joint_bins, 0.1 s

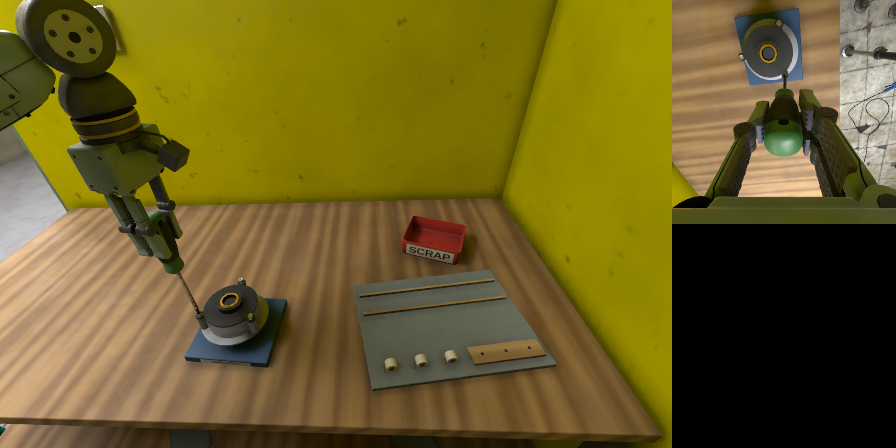R joints -83 113 65 100 62 109 58, 611 201 246, 0 1 -100, -100 -10 0, 31. Torso joints 607. Base. Camera 359 -165 511, 75 30 -58, 33 -94 -6

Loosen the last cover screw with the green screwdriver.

127 128 127 129 127 127 84 46 128 128 128 128
